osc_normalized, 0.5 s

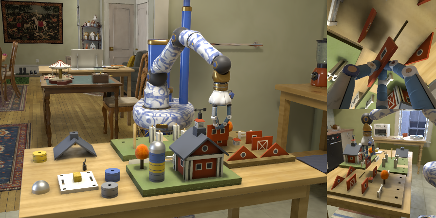R 559 284 115, 1 0 -100, 93 37 1, 3, tips 0 -10 146, 8 6 147, -7 6 147. Base. Camera 2021 96 488, -98 -3 -21, -3 100 2

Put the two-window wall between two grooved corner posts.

[-0.055, -0.649, 0.286, 0.009, -0.009, 0.015, 1.00, 0.000, 0.000, 0.000, 0.000, 0.000, 0.000, 0.000, 0.000, 0.000, 0.000, 0.000, 0.000]
